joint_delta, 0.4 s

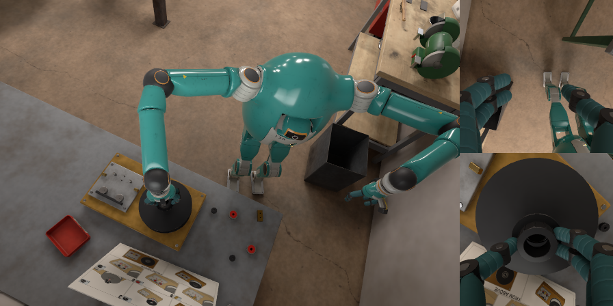R joints 102 96 -100 89 107 -77 -96, 443 -502 177, -1 0 -100, -29 96 0, 41, tips 0 -30 145, 12 28 146, -12 29 147. L joints 106 80 -85 117 -75 82 -34, 413 243 215, 1 0 -100, -3 -100 0, 62, tips 0 40 146, 12 -39 146, -12 -39 147. Torso joints 470. Base. Camera 681 -392 1103, -43 13 -89, -1 99 14

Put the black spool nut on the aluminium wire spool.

R492499499503498510502485t500524492i500482495m500480495 L500500500500500500500501t500500500i500500500m500499500 B500500500
